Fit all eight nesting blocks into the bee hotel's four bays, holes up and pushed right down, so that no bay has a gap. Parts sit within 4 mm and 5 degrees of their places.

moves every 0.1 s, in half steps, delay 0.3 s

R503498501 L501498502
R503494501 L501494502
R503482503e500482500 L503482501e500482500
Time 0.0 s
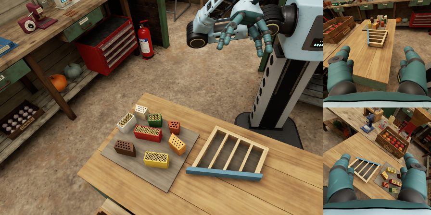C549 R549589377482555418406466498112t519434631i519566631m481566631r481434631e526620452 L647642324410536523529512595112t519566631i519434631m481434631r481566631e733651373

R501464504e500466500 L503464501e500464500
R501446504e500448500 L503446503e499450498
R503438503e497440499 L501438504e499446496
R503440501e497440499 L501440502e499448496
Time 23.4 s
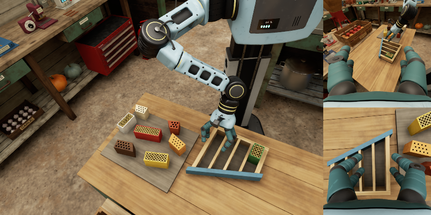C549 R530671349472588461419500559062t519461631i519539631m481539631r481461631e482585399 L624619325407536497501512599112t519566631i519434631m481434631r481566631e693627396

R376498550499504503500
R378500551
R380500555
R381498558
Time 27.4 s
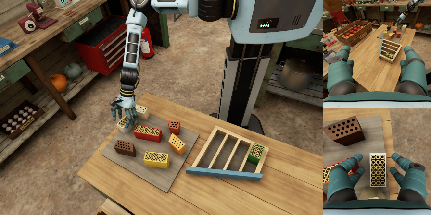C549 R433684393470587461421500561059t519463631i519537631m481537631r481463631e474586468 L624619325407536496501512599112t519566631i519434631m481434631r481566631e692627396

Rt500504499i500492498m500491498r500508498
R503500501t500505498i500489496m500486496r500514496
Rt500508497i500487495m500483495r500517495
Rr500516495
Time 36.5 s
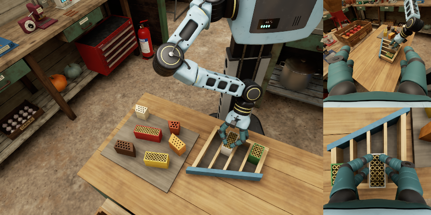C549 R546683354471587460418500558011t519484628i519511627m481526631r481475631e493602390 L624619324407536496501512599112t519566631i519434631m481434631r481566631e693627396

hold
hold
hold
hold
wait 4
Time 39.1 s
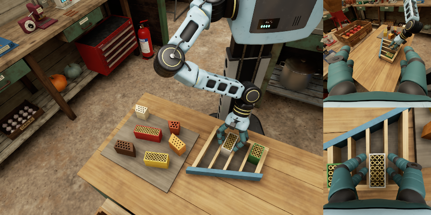C549 R546685354472587460418500558044t519470631i519530631m481531631r481469631e494603390 L624619324407536496501512599112t519566631i519434631m481434631r481566631e693627396

R461442504506532493500r500498500e472466517
R446464504509554490500
R433484504511568485500
R425496505513574484500
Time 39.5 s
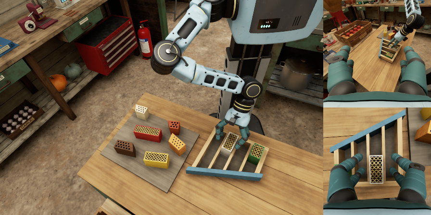C549 R544676354471588461420500560061t519461631i519538631m481538631r481462631e491599391 L624619324407536497501512599112t519566631i519434631m481434631r481566631e693627396

R419500507511576483500
R420502509508576482500
R421502511505576481500
R421502513503574480500
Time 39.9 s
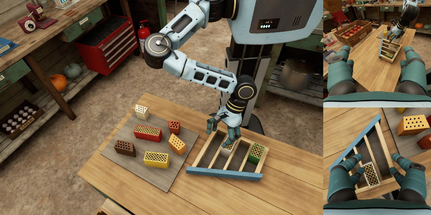C549 R533672355467592479447501585062t519461631i519539631m481539631r481461631e485596396 L624619324407536497501512599112t519566631i519434631m481434631r481566631e693627396

R421500513500574478500
R423502512498574479500
R426502513497574480500
R428502513493574481500
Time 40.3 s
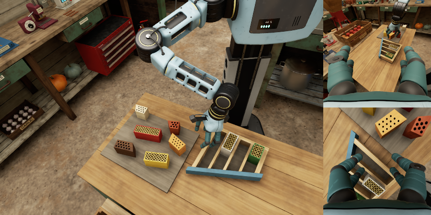C549 R519672357473596497491500600062t519461631i519539631m481539631r481461631e478595405 L624619325407536496501512599112t519566631i519434631m481434631r481566631e693627396

R430502514491576482500
R433504515489574483500
R442510511488566485500
R453518512489554489500
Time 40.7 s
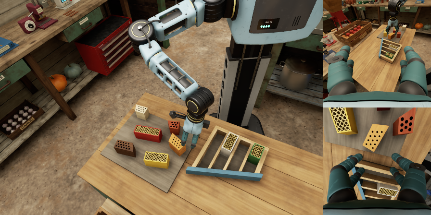C549 R506673359487599505537500593062t519461631i519539631m481539631r481461631e473593416 L624619324407536497501512599112t519566631i519434631m481434631r481566631e693627396

R469528508493534494500
R482534505
R493526503
R499514503500500500500
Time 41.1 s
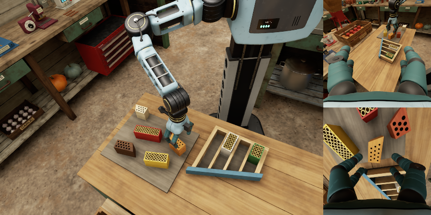C549 R496674360498600502569500572062t519461631i519539631m481539631r481461631e470591426 L624619325407536497501512599112t519566631i519434631m481434631r481566631e693627396

hold
hold
hold
hold
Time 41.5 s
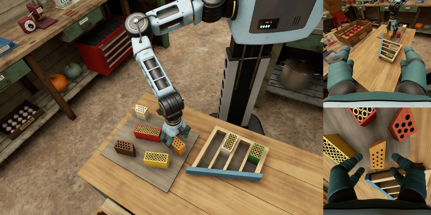C549 R493680361500600500576500565062t519461631i519539631m481539631r481461631e470592426 L624619324407536496501512599112t519566631i519434631m481434631r481566631e693627396

hold
hold
R503498501
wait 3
R503514501
R504528500500502500500
R504534500
R503530501
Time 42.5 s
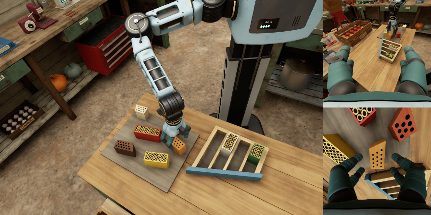C549 R493680361500600500576500565062t519461631i519539631m481539631r481461631e470592426 L624619325407536496501512599112t519566631i519434631m481434631r481566631e693627396

R501520502
hold
hold
hold
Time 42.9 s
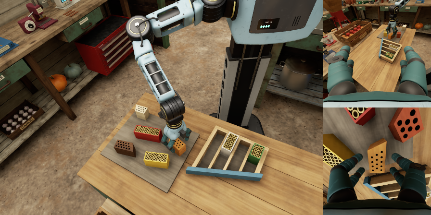C549 R493685360500600501577500564062t519461631i519539631m481539631r481461631e471594424 L624619324407536496501512599112t519566631i519434631m481434631r481566631e693627396

Rt500506500i500494500m500494500r500506500
R501500502t500512500i500488500m500488500r500512500
Rt500512500i500488500m500488500r500512500
Rt500512500i500488500m500488500r500512500
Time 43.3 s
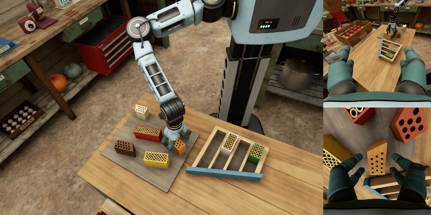C549 R493686360500600500577500564062t519461631i519539631m481539631r481461631e471594424 L624619325407536496501512599112t519566631i519434631m481434631r481566631e693627396

R503500501t500508500i500491500m500492500r500509500
Rt500504499i500495499m500495499r500505499
Rt500507498i500489497m500489497r500510497
Rt500510496i500483495m500483495r500516495
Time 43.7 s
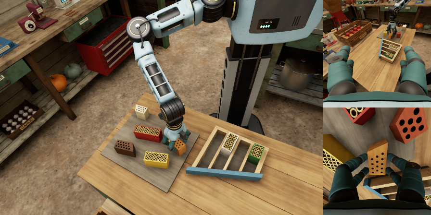C549 R493687360500600500577500564037t519474632i519527631m481527631r481473631e471594423 L624619324407536496501512599112t519566631i519434631m481434631r481566631e693627396

R501500502m500484495
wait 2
R501484502
R501464502
R501434502
R503412501498496501500
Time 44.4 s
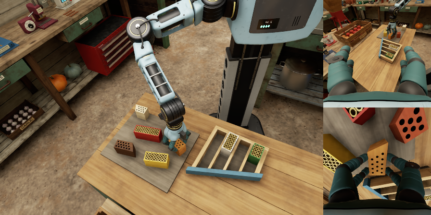C549 R493687360500600500577500564035t519475631i519526631m481526631r481475631e471595423 L624619325407536496501512599112t519566631i519434631m481434631r481566631e693627396

R509406496500484500500
R517416489500466500500
R525444482500448500500
R529472476500432500500e505496468
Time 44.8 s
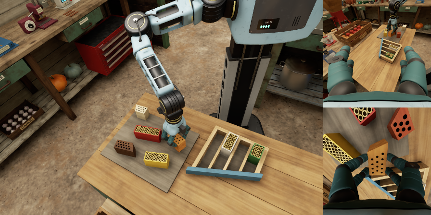C549 R494675360500600500576500565035t519475630i519526631m481526631r481475631e470592427 L624619324407536497501512599112t519566631i519434631m481434631r481566631e693627396

R533490474500424500500
R537496473500422500500
R538498475500422500500
R539498474500422500500
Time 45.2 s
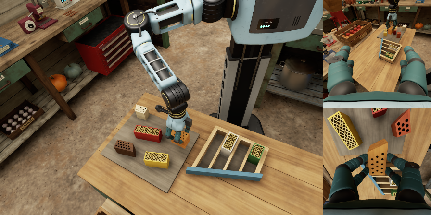C549 R498666357500600500550500586035t519475630i519526631m481526631r481475631e470590426 L624619324407536496501512599112t519566631i519434631m481434631r481566631e693627396

R541500473500422500500
R543500473500422500500
R545498472498422501500
R547498471498422501500
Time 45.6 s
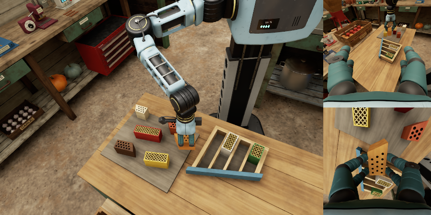C549 R504666352500600500510500599035t519475630i519526631m481526631r481475631e472591419 L624619324407536496501512599112t519566631i519434631m481434631r481566631e693627396

R548498473498422501500
R546498476500424500500
R542500480499426498500e520500462
R534502483499434498500
